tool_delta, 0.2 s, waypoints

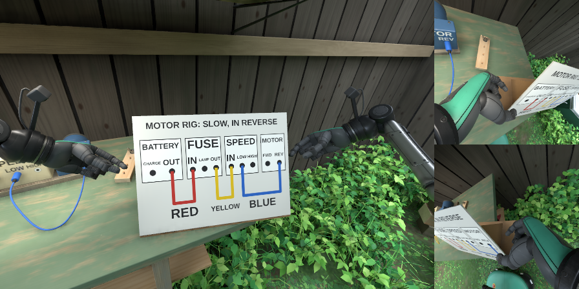R 262 305 474, -78 44 -44, -20 50 84, 31, tips 15 15 124, 15 78 125, 6 43 74, -10 40 66, -21 39 60. L -224 306 373, 90 43 -7, 17 -51 -84, 30, tips 15 -15 124, 16 -78 125, 6 -43 74, -10 -40 66, -22 -39 59. Base. Head -18 21. Camera 464, 3 52 86, 100 -6 0

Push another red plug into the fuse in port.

R505501513500500500493t500505500i500495500m500500500r500500500l500500500 L505498513500500500493t500495500i500505500m500500500r500500500l500500500 B500500500
